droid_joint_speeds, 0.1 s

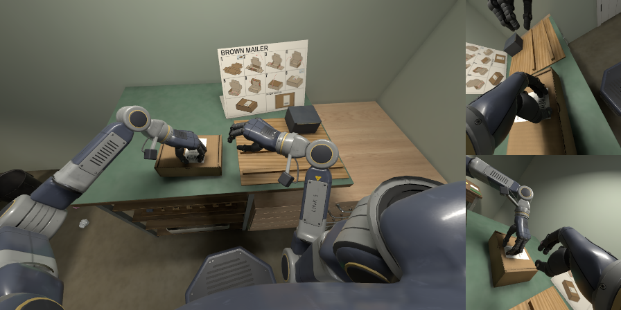R joints -30 3 50 128 -119 80 135, 424 -113 1012, 46 45 -76, 55 53 65, 20, tips 15 29 124, 23 64 126, 6 64 125, -10 40 66, -22 39 59. L joints 32 63 -75 82 88 -74 -45, 477 35 902, -3 0 -100, -4 100 0, 30, tips 15 -24 125, 23 -69 125, 6 -68 124, -10 -40 66, -21 -39 59. Torso joints 568. Base. Head -14 54. Camera 100 -18 1420, 56 -14 -81, -25 -97 0

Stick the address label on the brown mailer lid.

[0.00, -0.02, 0.01, 0.05, 0.02, 0.01, 0.03, 0.79, 0.000, 0.000, 0.000, 0.000, 0.000, 0.000, 0.000, 0.000, 0.000, 0.000, 0.000, 0.000, 0.000, 0.000, 0.000, 0.05, 0.39, 0.15, 0.18, 0.30, -0.22, 0.23, 0.68, 0.000, 0.000, 0.000, 0.000, 0.000, 0.000, 0.000, 0.000, 0.000, 0.000, 0.000, 0.000, 0.000, 0.000, 0.000, -0.005, 0.000, 0.000, 0.00, 0.00, 0.00]
